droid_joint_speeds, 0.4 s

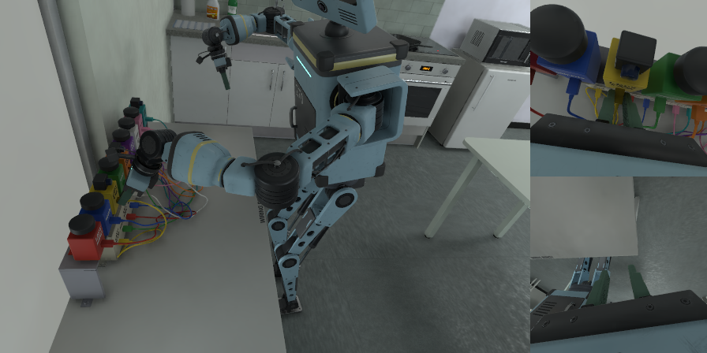R joints 125 81 -123 111 -67 88 -153, 308 -398 207, -32 28 -91, -6 -96 -28, 34. L joints 86 40 -80 81 -123 64 -138, 642 267 163, 51 -2 -86, -5 -100 -1, 15. Torso joints 496. Base. Camera 457 965 798, -22 -76 -62, -98 17 13

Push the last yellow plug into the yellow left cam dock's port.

[0.00, 0.00, 0.00, 0.00, 0.00, 0.00, 0.00, 0.69, 0.03, -0.03, 0.00, -0.07, 0.10, 0.06, -0.08, 1.00, 0.000, 0.001, 0.000, -0.002]
